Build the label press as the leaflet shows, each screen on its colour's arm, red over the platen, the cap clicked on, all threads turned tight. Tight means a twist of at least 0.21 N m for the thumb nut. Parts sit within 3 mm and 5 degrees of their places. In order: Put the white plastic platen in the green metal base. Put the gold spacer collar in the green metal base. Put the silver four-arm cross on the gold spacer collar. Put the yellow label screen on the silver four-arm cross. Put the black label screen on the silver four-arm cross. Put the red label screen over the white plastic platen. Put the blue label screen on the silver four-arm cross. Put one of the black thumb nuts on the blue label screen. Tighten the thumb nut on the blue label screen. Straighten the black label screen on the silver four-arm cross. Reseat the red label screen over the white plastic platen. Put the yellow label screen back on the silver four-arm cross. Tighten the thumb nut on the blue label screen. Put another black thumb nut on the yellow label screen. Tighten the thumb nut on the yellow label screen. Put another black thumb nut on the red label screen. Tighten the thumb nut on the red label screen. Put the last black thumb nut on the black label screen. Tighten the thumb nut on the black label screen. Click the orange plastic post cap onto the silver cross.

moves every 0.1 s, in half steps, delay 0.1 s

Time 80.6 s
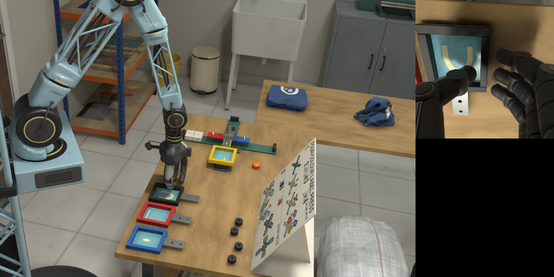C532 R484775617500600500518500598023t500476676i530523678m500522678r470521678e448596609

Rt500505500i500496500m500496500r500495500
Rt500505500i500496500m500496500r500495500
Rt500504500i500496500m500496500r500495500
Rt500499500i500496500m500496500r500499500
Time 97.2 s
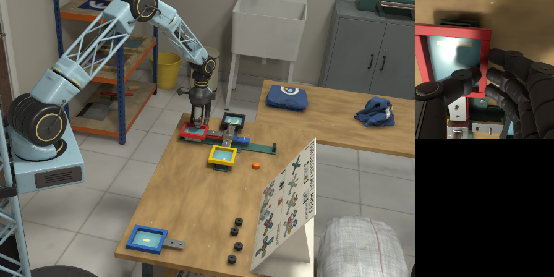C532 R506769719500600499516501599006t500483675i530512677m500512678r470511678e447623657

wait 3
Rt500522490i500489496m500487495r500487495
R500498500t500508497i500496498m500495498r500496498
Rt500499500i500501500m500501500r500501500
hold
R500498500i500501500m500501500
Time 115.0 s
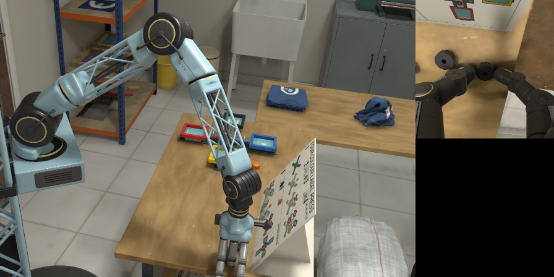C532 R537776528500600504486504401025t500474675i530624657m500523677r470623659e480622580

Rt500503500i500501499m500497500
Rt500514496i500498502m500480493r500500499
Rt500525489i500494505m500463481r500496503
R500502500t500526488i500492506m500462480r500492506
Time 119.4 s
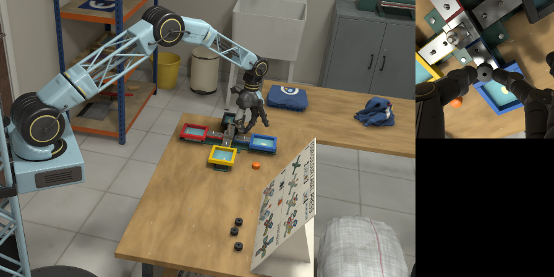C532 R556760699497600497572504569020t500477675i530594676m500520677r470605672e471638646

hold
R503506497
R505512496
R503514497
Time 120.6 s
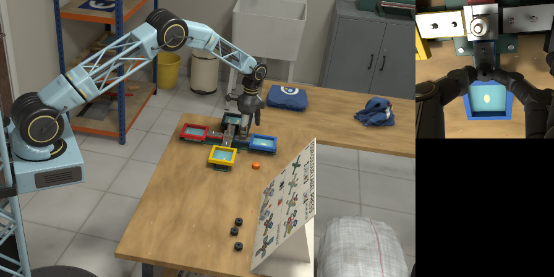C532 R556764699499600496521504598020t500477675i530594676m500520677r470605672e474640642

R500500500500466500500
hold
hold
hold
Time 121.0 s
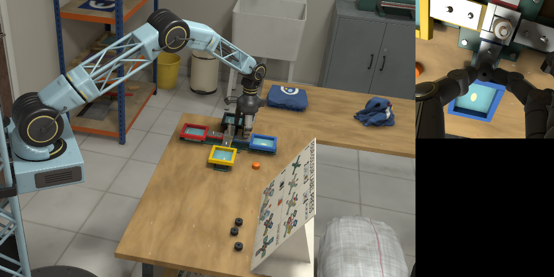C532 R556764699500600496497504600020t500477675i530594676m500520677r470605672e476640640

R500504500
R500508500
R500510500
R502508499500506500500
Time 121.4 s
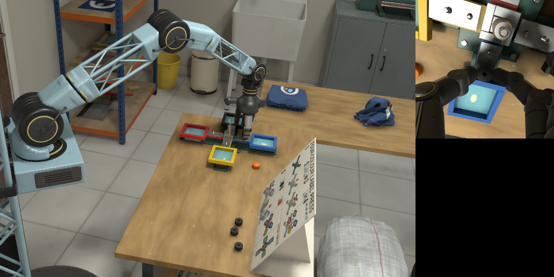C532 R556765699500600496497504600020t500477675i530594676m500520677r470605672e476640640

R502506499500540500500
R502506499500576500500
R499504498500594500500
R499504498500598500500m500479491
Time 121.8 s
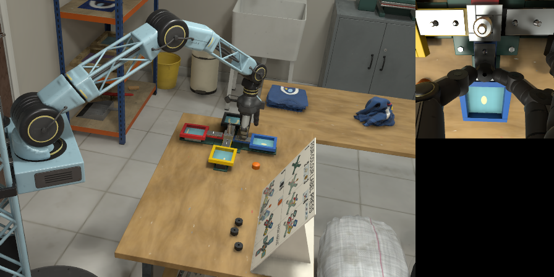C532 R556765699499600496532504595020t500477675i530594676m500520677r470605672e475641642

R500504500500600500500
R500504500500600500500
R500504500500600500500
R500502500500598500500t500514495m500478491
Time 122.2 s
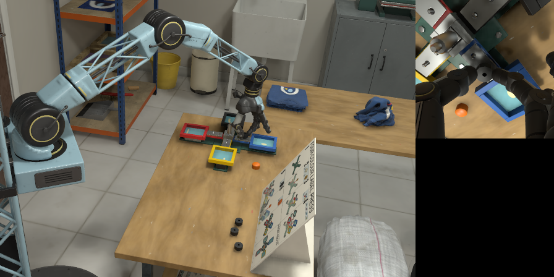C532 R556765699497600498586504551020t500477675i530594676m500520677r470605672e472641647

R498504501500598500500t500515495m500477491
R498504501502600499500
R498504501500600497500
R498504501500600500500
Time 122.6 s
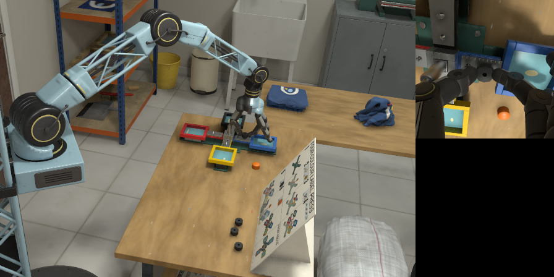C532 R556765699496600501598504482020t500477675i530594676m500520677r470605672e469641651

R498504501500598500500e477506532
R500504500500598500500t500513495m500478491
R498502501500598500500
R498504501500598500500m500479492
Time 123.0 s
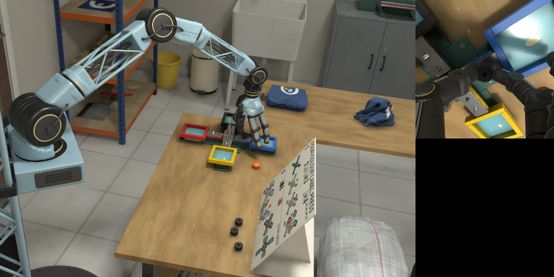C532 R556765699497600503563504422020t500477675i530594676m500521677r470605672e464642657

R500504500499596498500
R498502501499596498500
R500502503500596500500
R500504503500594500500
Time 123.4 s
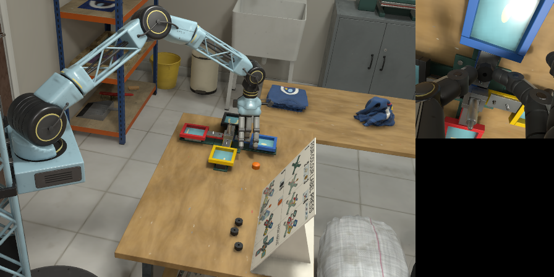C532 R556765699500600504499504400020t500477675i530594676m500521677r470605672e459643663

R500504503500564500500
R500502500500528500500
R500502500
hold
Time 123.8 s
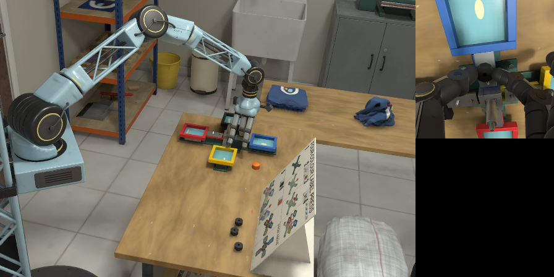C532 R556765699501600504462504408020t500477675i530594676m500521677r470605672e456644666

Rt500511496m500482493
R500504500500498500500t500504499m500492498r500501499
R499504498500496500500t500499500m500500501r500501500
R499502498500492500500m500501500r500501500
R499502498500490500500
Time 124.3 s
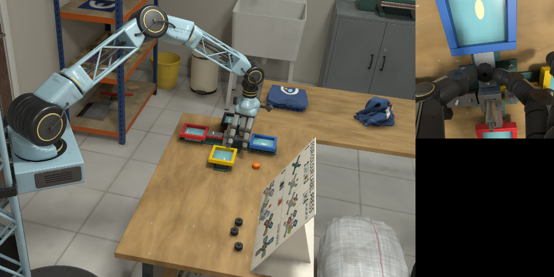C532 R556765699501600503463504407022t500476675i530594676m500521678r470604673e456644666

R502504499500480500500t500499500m500501500
R502502499500466500500t500498500i500502499m500502500r500501499
R502498499500444500500t500496500m500504500r500502499
R500494500500422500500
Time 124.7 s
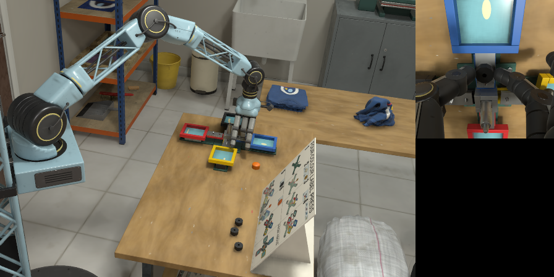C532 R556766699501600503478503403025t500474676i530595676m500523678r470604673e458644665

R502494499500408500500m500502500e519492476
R500494500500406500500i500507497r500507496
R500496500500406500500i500515492m500501500r500507495
R500496500500404500500t500499500i500517490r500513491
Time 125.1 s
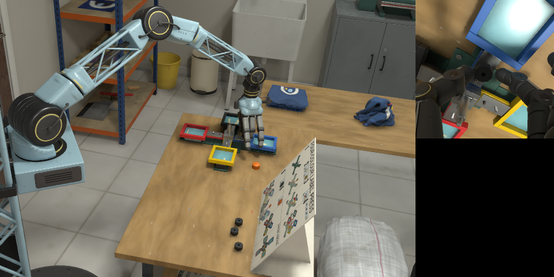C532 R556765699499600503539503408031t500471676i530597675m500526678r470606672e461642660

R502498499500404503500i500516489r500511492
R502500499500404503500i500514490r500511491
R500502500500402500500i500510492r500508493
R500500500500402500500i500507495
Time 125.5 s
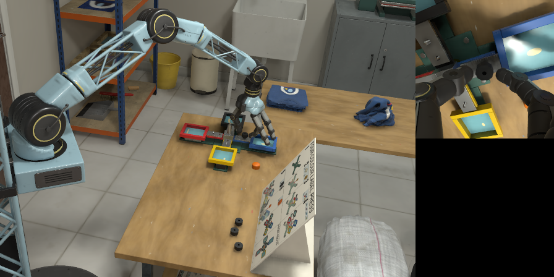C532 R556764699496600501589504455033t500471676i530617663m500527678r470620661e466641654

R498500501500402500500
R500502500501402502500i500502498r500505496
R500502500501402502500
R501502502500402500500
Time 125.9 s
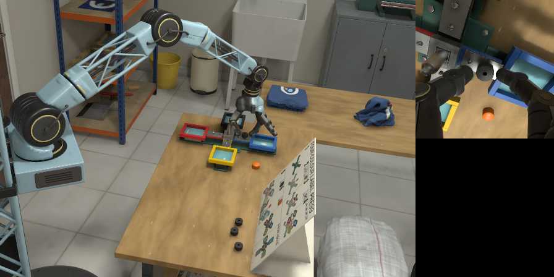C532 R556765699497600499597504525033t500471676i530624657m500527678r470621660e470641649

R500506500500404500500
R500504500500428500500
R502502499500466500500
hold
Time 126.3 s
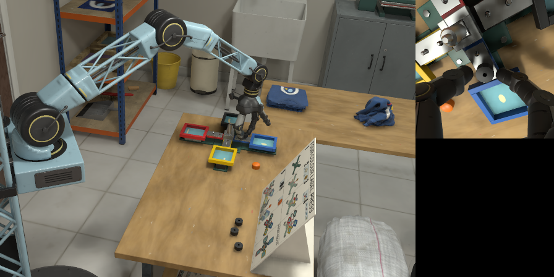C532 R556765699498600497562503579033t500471676i530624657m500527678r470625657e473641645

hold
R499500498500494500500
R499500498500460500500t500503500m500497500
R498500501498426501500t500504500m500496500
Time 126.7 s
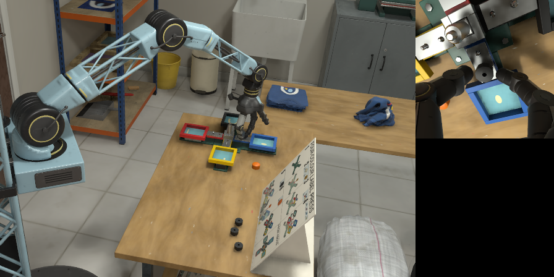C532 R556766699498600497557503582033t500471676i530624657m500527678r470625657e473641644

R498500501498430501500t500504500
R498500501500464500500t500504500m500496500
R500500500502496499500t500499500m500500501
R502498499500510500500t500508498i500498502m500487496r500498502
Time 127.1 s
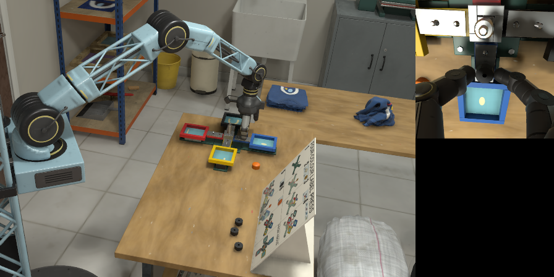C532 R556766699499600496519504598025t500474676i530624657m500523678r470625657e475641642

R500500500500518500500t500519493i500495504m500471487r500494505
R500500500500528500500t500529487i500493506m500458477r500493506
R500498500500550500500t500526489i500492506m500464481r500493506
R500498500500576500500t500524490i500492506m500466483r500492506
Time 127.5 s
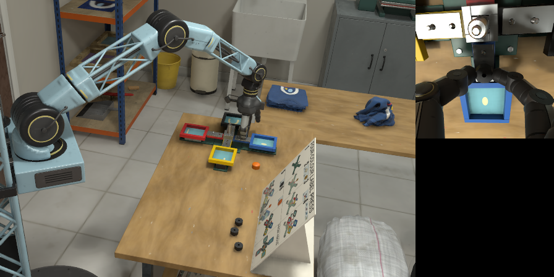C532 R556766699499600496531504595020t500477675i530620660m500520677r470620661e475641642

R500498500500592500500t500521491i500492506m500468485r500492506e482502528
R500498500500598500500t500520492i500492505m500470486r500492506
R500498500500598500500t500519492i500492505m500471487r500492505
R502498499500598500500t500519493i500492505m500472488r500494504
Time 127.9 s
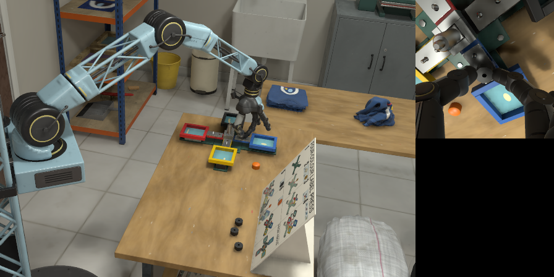C532 R556766699497600498580504559020t500477675i530611667m500520677r470612668e472642647

R500498497499598498500t500518493i500492505m500473488r500497502
R499498498499598498500i500492504r500497502
R498498501500598500500t500517494i500492504m500474489r500498501
R500500500500598500500i500494503m500475490r500499500
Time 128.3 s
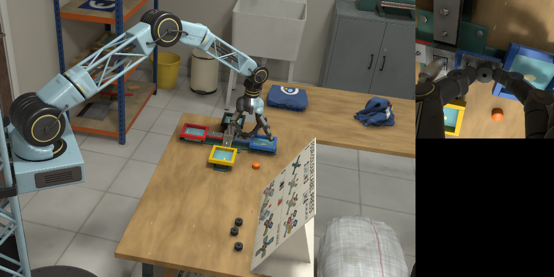C532 R556766699496600500600504492020t500477675i530601673m500520677r470606672e468642652

R499498498502598499500i500496502
R499498498502598499500t500516494m500476490r500498501
R500498500500598500500t500515494m500476490r500495502
R500498500500596500500t500514495m500478491
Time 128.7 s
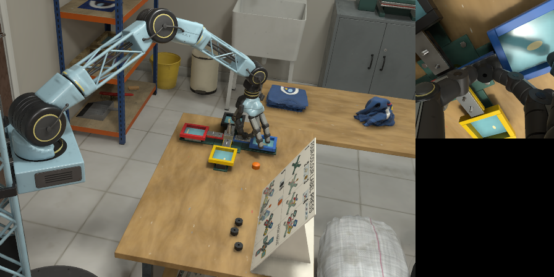C532 R556766699497600503569504428020t500477675i530595676m500521678r470604672e464642657

R499498498500594500500t500513495m500479491r500496502
R499498498500594500500m500479492r500495502
R499500498500594500500m500480492
R498498501500592500500e472512534
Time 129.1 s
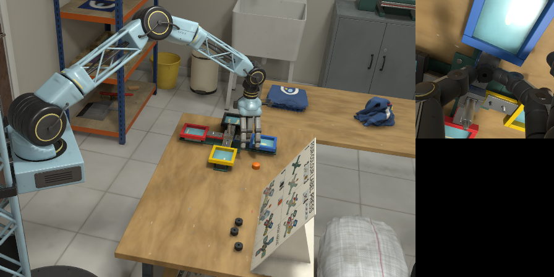C532 R556766699499600504507504400020t500477675i530595676m500521678r470598675e460643662

R498498501500564500500t500512495
hold
R502500499499504498500
hold
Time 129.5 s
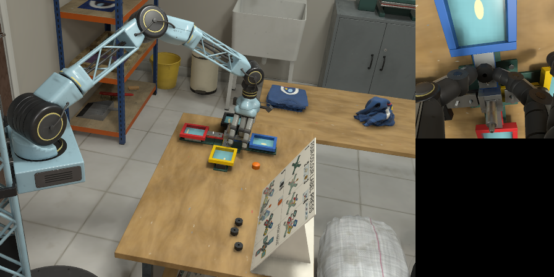C532 R556766699501600504462504408020t500477675i530595676m500521678r470595676e456645667

Rt500514495m500479491
Rt500512496m500482493
R499498498500498500500t500505499m500492498
R499498498500496500500t500499500m500500501
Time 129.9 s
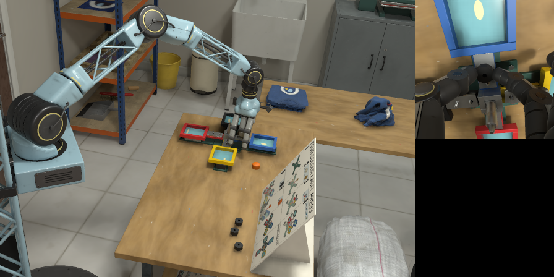C532 R556766699501600503462503407020t500477675i530595676m500521678r470595676e456645667

R499498498501492502500m500501500
R500500497501490502500
R502500499500480500500t500500499m500501499
R500500500500468500500t500499499m500502499
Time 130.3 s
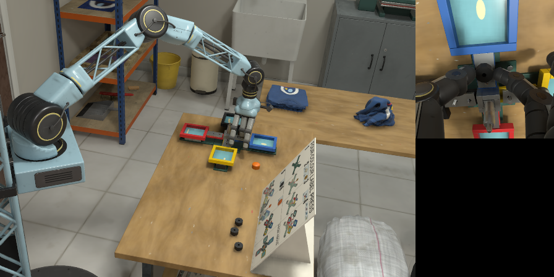C532 R556766699501600503467503406024t500475676i530595676m500522678r470595676e456644667

R498498501500444500500t500496500m500504500
R500494500500420500500t500496500m500504500
R502492499500408500500m500502500
R502494499501406502500t500499500i500511494m500501500r500511494
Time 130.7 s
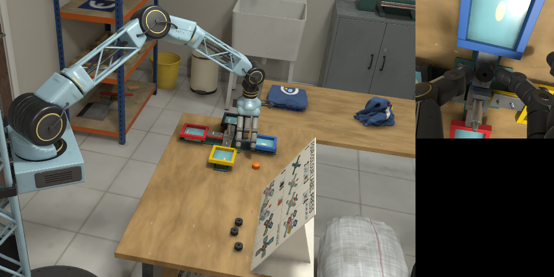C532 R556765699500600503505503400030t500472675i530595676m500526678r470595676e459643663

R500496500501406502500i500517491m500501500r500517491
R501498502500406500500i500517490r500517490
R501498502500404500500i500516490r500515490
R500500500500402500500i500513490r500513490
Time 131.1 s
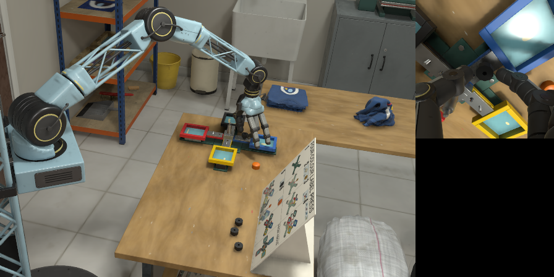C532 R556764699498600503568504427033t500471675i530610668m500527678r470610668e464641657

R500500500500402500500i500510492r500510492
R500500500498402501500r500507495
R500500503500402503500i500503497r500504497
R500502500501402502500i500505496
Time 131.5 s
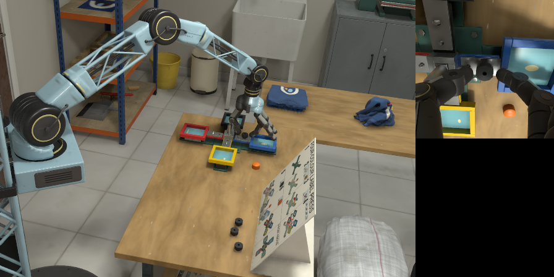C532 R556764699497600500599503489033t500471675i530620661m500527678r470623658e468641652

R500502500500404500500
R498504501500404500500e511502485
R498506501500402500500i500504496
R499504498500426500500
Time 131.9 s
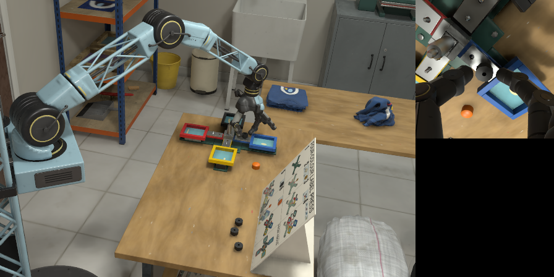C532 R556765699497600498582503557033t500471675i530622659m500527678r470625657e471641647

R502500499500466500500
Ri500504496
Ri500503497
hold
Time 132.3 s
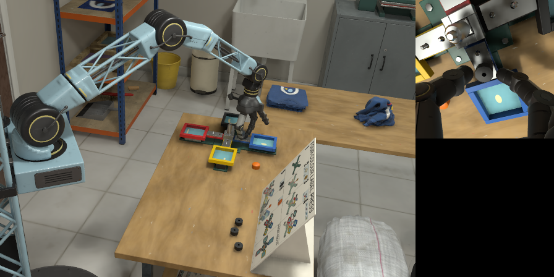C532 R556765699498600497559503581033t500471675i530621660m500527678r470625657e473641645

hold
R497500500500460500500t500501500m500499500
R497500500500420500500t500504500m500496500
R500500497500426500500
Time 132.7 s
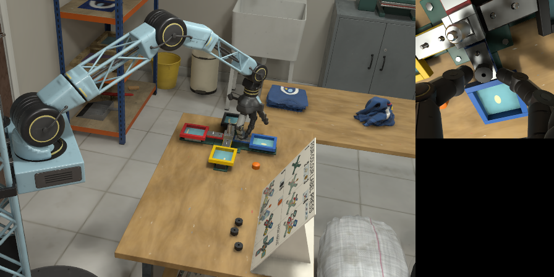C532 R556766699498600497550503586033t500471675i530621661m500527678r470625657e473641645

R502500499500466500500t500504500m500496500
R500500500500496500500t500504500m500496500
R500500500500508500500t500504499m500493498r500499501
R500500500500518500500t500515494i500501499m500476490r500495504
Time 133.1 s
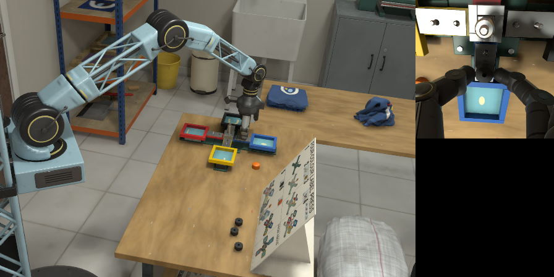C532 R556766699500600497520503598025t500474676i530621661m500523678r470625657e474641642

R500500500500530500500t500526489i500497503m500461480r500493506
R500500500500550500500t500526488i500493505m500461479r500493506
R499498498500574500500t500526489i500493506m500462481r500492506
R500498500500592500500t500525490i500492505m500464482r500492506
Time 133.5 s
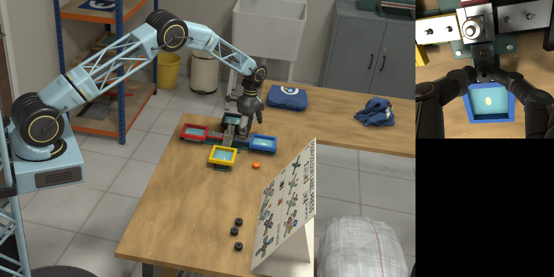C532 R556766699499600497541503591020t500477675i530617664m500520677r470619662e474641644

R500498500500598500500t500523490i500492505m500465483r500492506
R502498499500598500500t500522491i500492505m500466484r500492505
R502498499500598500500i500492505m500467484r500492505
R502498499500598500500t500521492i500492504m500468485
